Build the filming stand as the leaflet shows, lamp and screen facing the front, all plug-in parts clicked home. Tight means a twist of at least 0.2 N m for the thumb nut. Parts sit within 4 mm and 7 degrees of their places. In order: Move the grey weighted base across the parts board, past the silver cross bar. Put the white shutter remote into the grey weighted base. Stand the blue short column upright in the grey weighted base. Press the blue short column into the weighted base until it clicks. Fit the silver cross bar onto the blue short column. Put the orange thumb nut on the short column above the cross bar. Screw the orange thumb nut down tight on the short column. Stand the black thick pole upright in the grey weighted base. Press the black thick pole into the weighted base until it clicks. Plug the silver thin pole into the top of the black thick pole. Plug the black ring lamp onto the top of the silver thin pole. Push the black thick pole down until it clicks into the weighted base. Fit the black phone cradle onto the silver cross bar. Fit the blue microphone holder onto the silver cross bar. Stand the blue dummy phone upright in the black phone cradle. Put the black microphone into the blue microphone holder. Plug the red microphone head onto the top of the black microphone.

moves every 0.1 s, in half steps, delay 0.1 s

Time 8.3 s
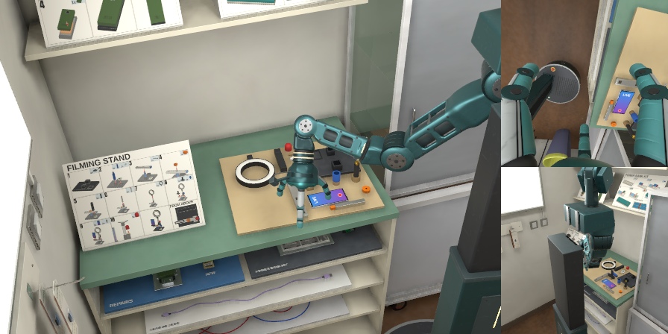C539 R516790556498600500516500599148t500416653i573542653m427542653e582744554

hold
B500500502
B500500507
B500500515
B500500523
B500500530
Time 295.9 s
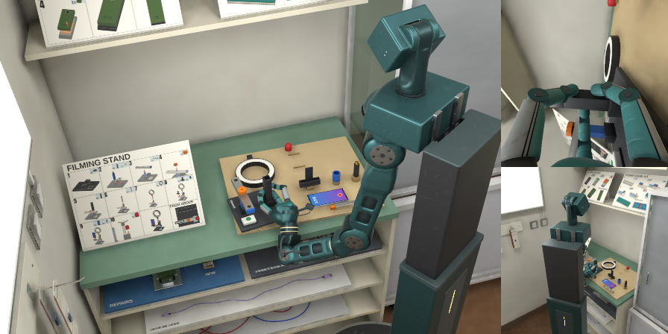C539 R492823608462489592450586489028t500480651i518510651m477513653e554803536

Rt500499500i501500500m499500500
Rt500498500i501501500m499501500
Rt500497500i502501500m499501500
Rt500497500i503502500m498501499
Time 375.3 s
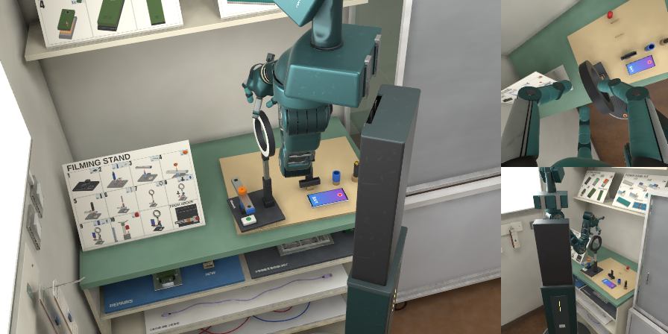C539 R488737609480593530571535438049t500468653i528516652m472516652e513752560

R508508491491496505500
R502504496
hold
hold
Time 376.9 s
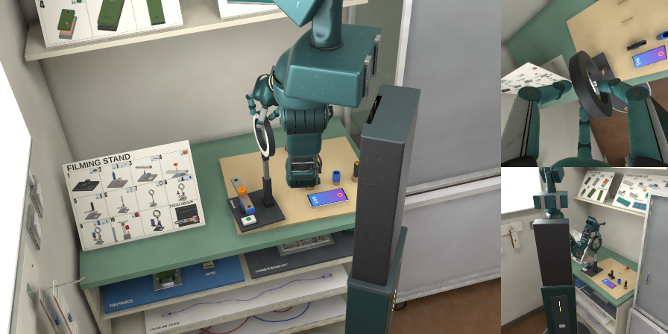C539 R488746607474594523571534439049t500468653i528516652m472516652e515756552

Rt500506500i496497500m504497500
Rt500511500i491495500m509495500
Rt500512500i490494500m510494500
Rt500506500i490494500m510494500
Rt500505500i498499500m504497500
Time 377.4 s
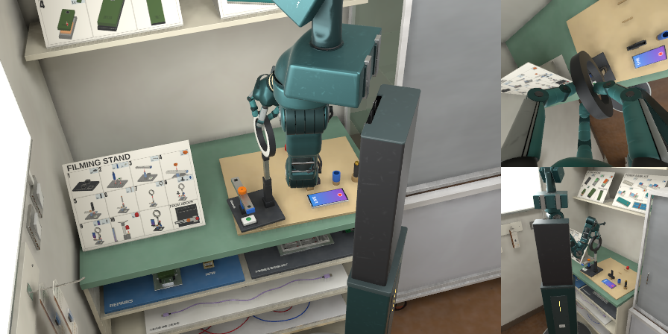C539 R488746607474594523571534439029t500478653i521512653m480512653e515756552

Rt500502499i498499499m501499499
Rt500513494i484491492m514492492
Rt500522488i473484483m525486484
Rt500524487i470482480m526485482
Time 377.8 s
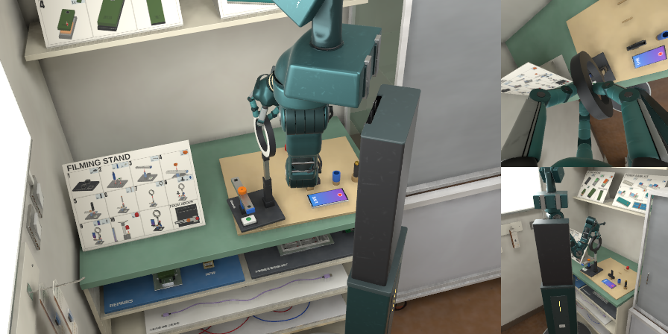C539 R488746607474594523571534439023t500481652i520512653m485508651e515756552

Rt500520488m522487484
Rt500517490i471483481m520489486
Rt500516491i472484483m518490488
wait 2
R499498498m517490488
R497498497
hold
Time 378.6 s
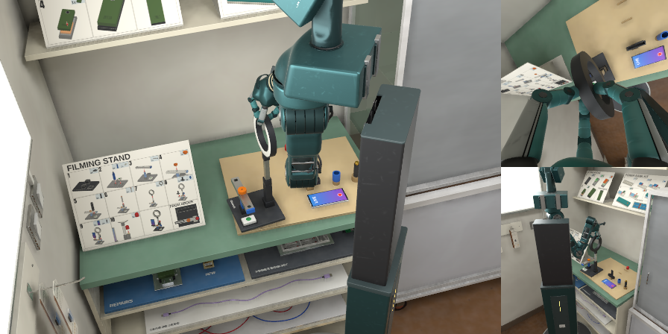C539 R488746607475594523571534439018t500485650i521512653m489507649e515756552

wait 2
R500500500
R500504500
R500508500
R499514498497500500500
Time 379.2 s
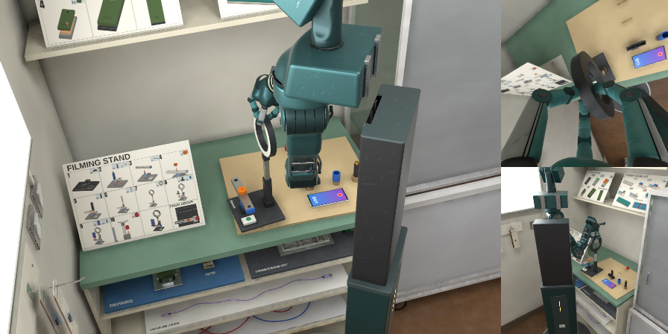C539 R488746607475594523571534439018t500485650i521512652m489506649e515756552

R499520498
R499524498
R498526501t500517491i470483482m519489487
R498526501494500500500t500518490i468482481m520488486
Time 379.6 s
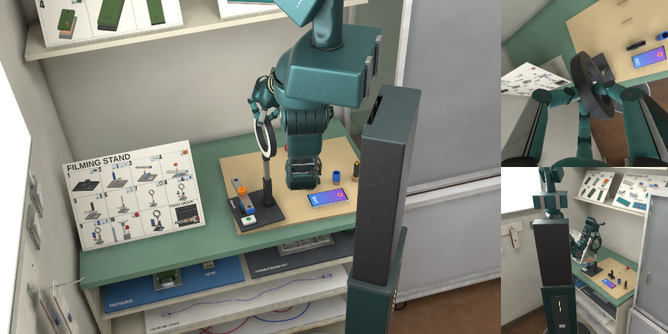C539 R488747607475594524571534439017t500486650i521512652m489506648e515756551

Rt500519489i467481480m521488485
hold
Rt500518489
hold
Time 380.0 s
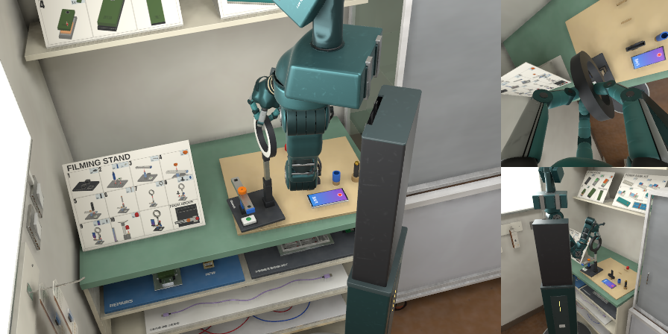C539 R488747607476594524572534439016t500487649i521512651m490506648e515756551

Rt500517490
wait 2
R500522503
R500518503
R498512501
R498506501497500503500
R498500501
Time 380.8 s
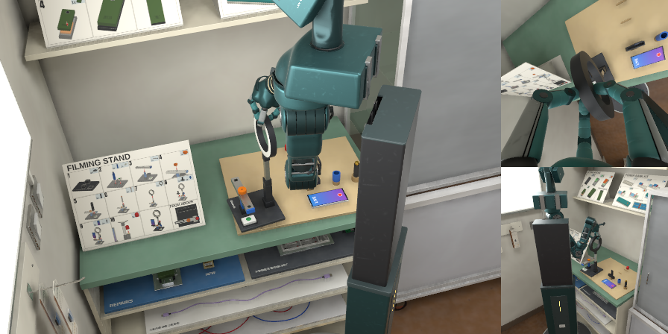C539 R488747607476594523572533439016t500487649i521512651m490506648e515756551

R500494500498500504500
R499492498
R499490498
Rt500516490i468482481m519489486
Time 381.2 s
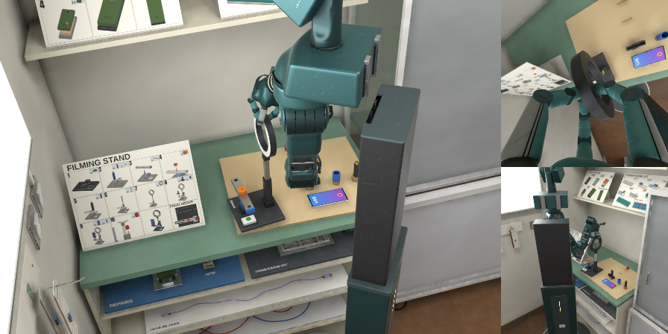C539 R488746607475594522572533439016t500487650i521512652m490506648e515756552

hold
R500498500t500515491i469482482m518489487
Ri470482482
hold
Rm518490488
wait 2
R499496498
Rt500514492i470483483m517490488
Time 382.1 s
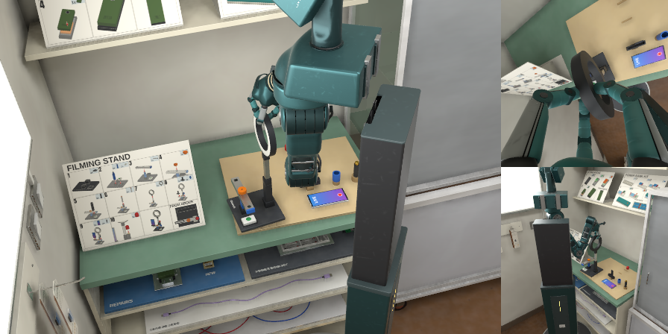C539 R488745607475594522572534439016t500487650i522512652m490506649e515755553

R500494500
R502494499500500503500
hold
Rt500514492i471483484
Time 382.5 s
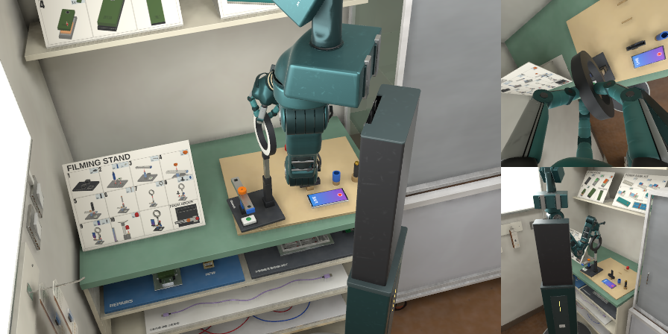C539 R488745607475594523571534439017t500487650i522512652m490506649e515755554

R499500498500500503500
Ri472484484m516491489
Rt500513492
hold
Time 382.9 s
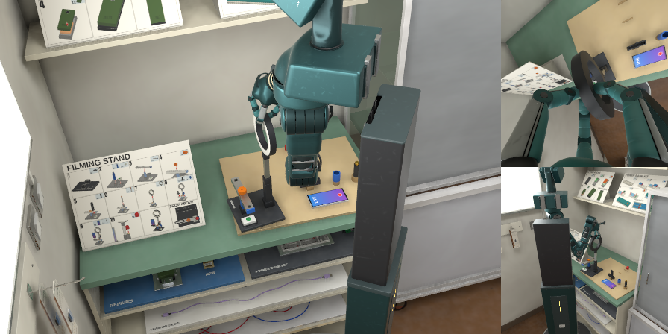C539 R488745607474594523571534439017t500487650i522512652m490506649e515755553

hold
R500500500
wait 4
R497494500
R497490500
R497486500
R497486500
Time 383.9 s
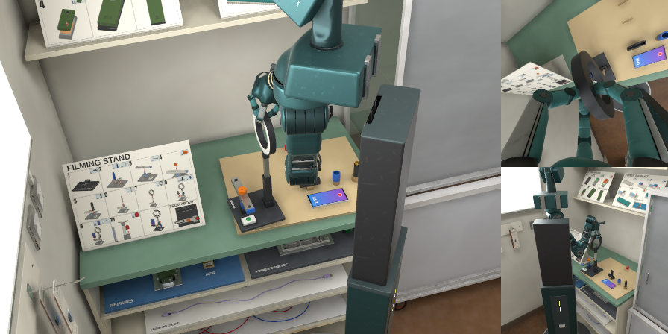C539 R488744607474594523571534439017t500487650i522512652m490506649e515755554

R496486501
R497488503
R498490501
hold
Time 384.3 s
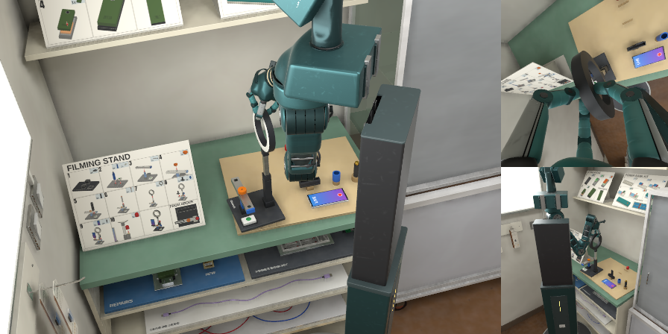C539 R487741608474594523571534439017t500487650i522512652m490506649e515753557

hold
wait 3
R499502498
R499506498
R499512498
